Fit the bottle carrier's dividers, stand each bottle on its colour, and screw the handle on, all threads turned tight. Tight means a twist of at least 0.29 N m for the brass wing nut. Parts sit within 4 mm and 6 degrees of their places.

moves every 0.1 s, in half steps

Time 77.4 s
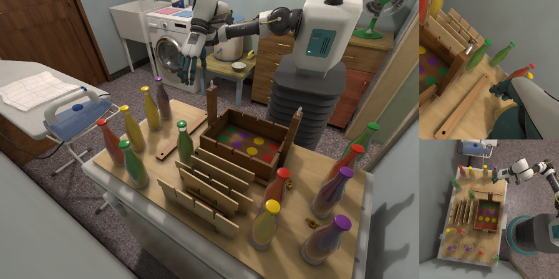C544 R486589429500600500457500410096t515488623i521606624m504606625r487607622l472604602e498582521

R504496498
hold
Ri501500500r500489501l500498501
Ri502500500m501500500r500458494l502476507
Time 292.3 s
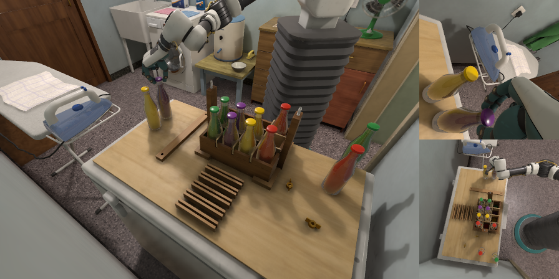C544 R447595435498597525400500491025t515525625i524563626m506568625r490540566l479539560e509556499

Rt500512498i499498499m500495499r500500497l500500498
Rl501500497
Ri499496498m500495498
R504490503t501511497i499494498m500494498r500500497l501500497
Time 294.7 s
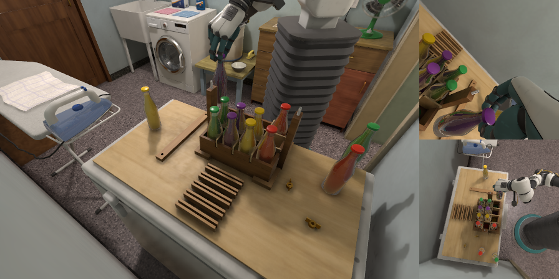C544 R509566414479597514444500417019t515530624i523563625m506566625r490542556l478542551e517566490

R560478478500460500500
R555480476500462500500
R551480472500462500500
R546482467500460500500
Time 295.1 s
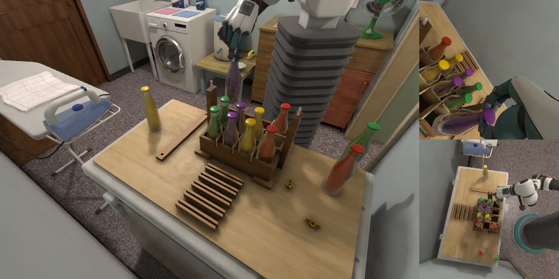C544 R519562409476597508468500405019t515530624i523563625m506566625r490542556l478542551e523570483

R543486464500460500500
R539490466499462498500
R537494470499464498500
R530504475500470500500
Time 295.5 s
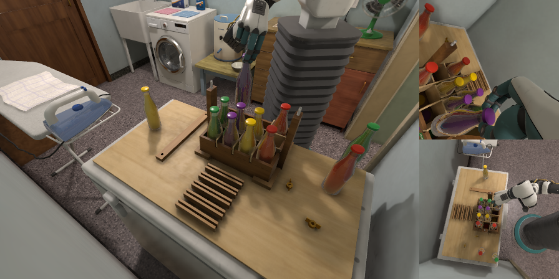C544 R527561401476597501496500400019t515530624i523563625m506566625r490542556l478542551e528572478

R526514479500476500500
R518520487498484501500
R511522495
R506518499500498500500
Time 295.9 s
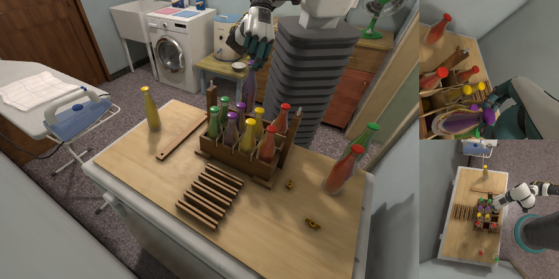C544 R530566398475597498508500400019t515530624i523563625m506566625r490542556l478542551e531575478

hold
hold
hold
R502496504495500498500
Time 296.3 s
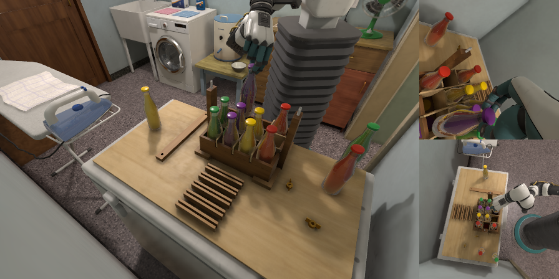C544 R530568398476597498508500400019t515530624i523563625m506566625r490542556l478542551e531576478

R503498505489500496500
R503500507487500495500
R503500507487500495500
R504502505491500495500
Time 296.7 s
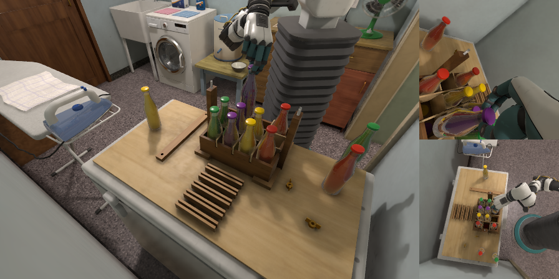C544 R530569398478597490508492401019t515530624i523563625m506566625r490542556l478542551e523572488

R505506502
R506510499
R505512497
R504506498
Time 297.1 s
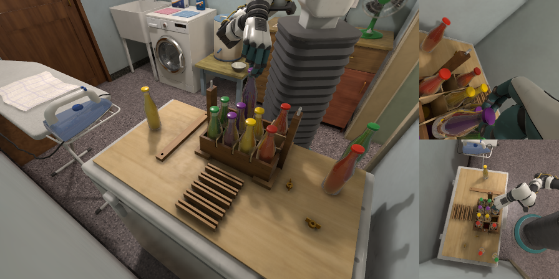C544 R530572398480597489508490401019t515530624i523563625m506566625r490542556l478542551e522572491

hold
hold
hold
hold
R504506500
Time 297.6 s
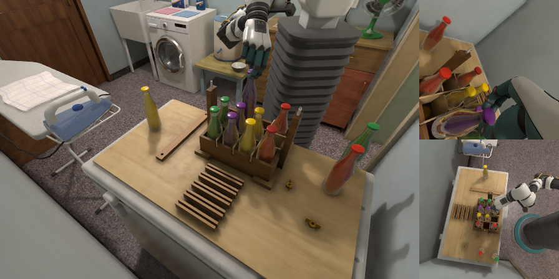C544 R530572398480597489508490401019t515530624i523563625m506566625r490542556l478542551e522572491

R504520498501500502500
R504540498
R504556498
R503564501
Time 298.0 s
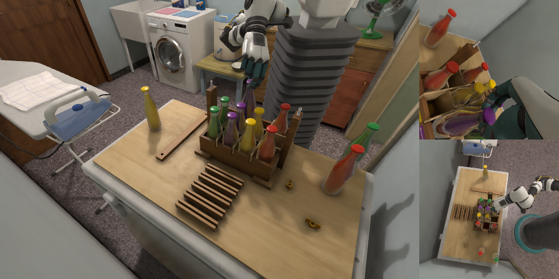C544 R530582398479597490508491401019t515530624i523563625m506566625r490542556l478542551e525577493

R504564503
R504550503
R503532501
R503512501
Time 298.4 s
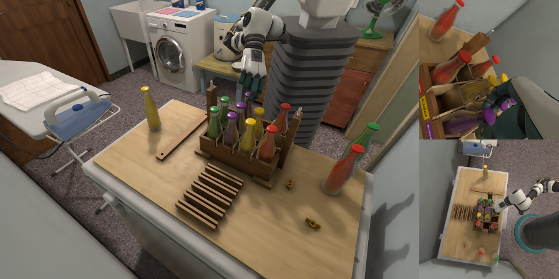C544 R530593398479597490508491401019t515530624i523563625m506566625r490542556l478542551e529582498

R504504500t501511497i499493498m500493498r500501500
Rt500504499i500498499m500498499
Rt500499500i500501500m500501500r500499500
Rt500497500i500503500m500503500r500499500
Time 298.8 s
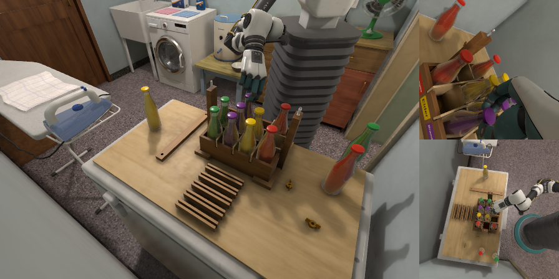C544 R530593398479597489508491401022t514529624i524564625m506567625r490542556l478542551e530583498

Rt500495500i500505500m500505500
Rt501492500i500509500m500507500r500499504l500499504
Ri500509500m501507500l500499503
Rt501496500m501503500r500499507l501498506
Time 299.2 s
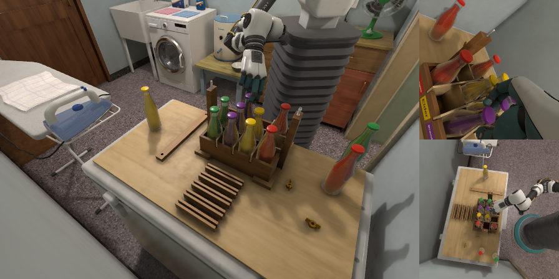C544 R530593398479597489508491401038t515521624i524573625m506575625r490541560l478541554e530583498

Ri500501500m500499500l500499503
Rm500498500r500500504l500500503
Rl500500502
Rr500500502
hold
Rl500500501
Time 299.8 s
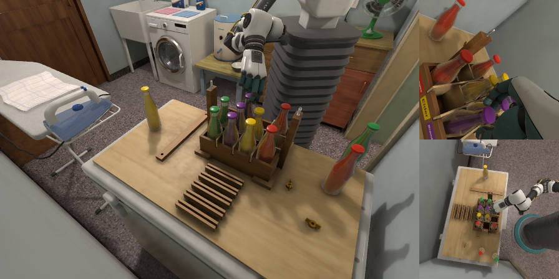C544 R530593398479597489508491401037t515521624i524573625m506573625r490540566l478540559e530583498

hold
hold
R502498499l501500501
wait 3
R503482501
R505466497
